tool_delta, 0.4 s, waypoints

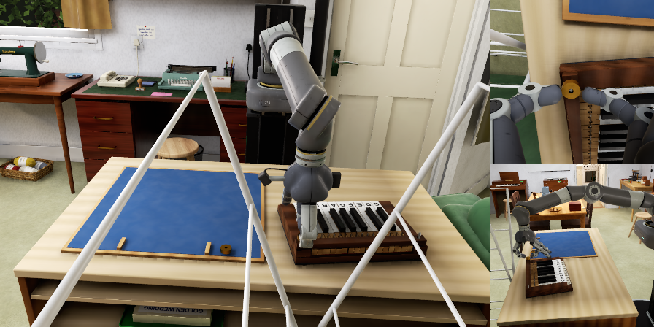R 144 499 724, 2 100 -1, 3 1 100, 25, tips 0 -25 158, 30 125 156, 0 23 160, -30 125 156. Base. Camera 570, 1 42 91, 100 -3 0

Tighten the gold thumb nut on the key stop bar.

R500500500499500433501t500500500i500501499m500500500r500501499 B500500500
